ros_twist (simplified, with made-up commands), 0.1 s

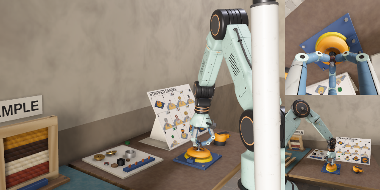R 321 -320 915, 0 0 -100, 87 49 0, 16, tips 0 -16 131, 13 8 131, -14 8 132. Base. Camera -204 850 1365, 57 -80 -18, -81 -59 3

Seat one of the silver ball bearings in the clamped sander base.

twist: {linear: {x: 0.000, y: -0.001, z: -0.024}, angular: {x: 0.00, y: 0.00, z: 0.00}}
gripper: {position: 0.001}
thumb: {thumb_x: 0.000, thumb_y: 0.000, thumb_z: 0.000}
index: {index_x: 0.000, index_y: 0.000, index_z: 0.000}
middle: {middle_x: 0.000, middle_y: 0.000, middle_z: 0.000}
cmd_vel: {linear: {x: 0.000, y: 0.000}, angular: {z: 0.00}}
